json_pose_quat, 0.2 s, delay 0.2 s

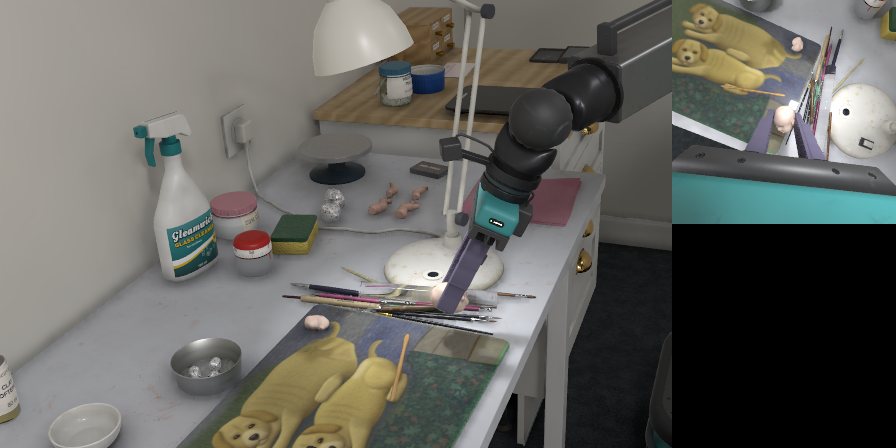R 500 725 74, 41 10 -91, 24 -97 0, 36. Camera 172 1659 656, 42 -80 -43, -90 -43 -8
{"arm": {"position": [0.500, 0.725, 0.074], "rotation": [0.026, -0.970, -0.116, -0.214], "gripper": 0.036}}

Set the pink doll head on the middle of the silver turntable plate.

{"arm": {"position": [0.498, 0.720, 0.078], "rotation": [0.026, -0.969, -0.120, -0.213], "gripper": 0.034}}
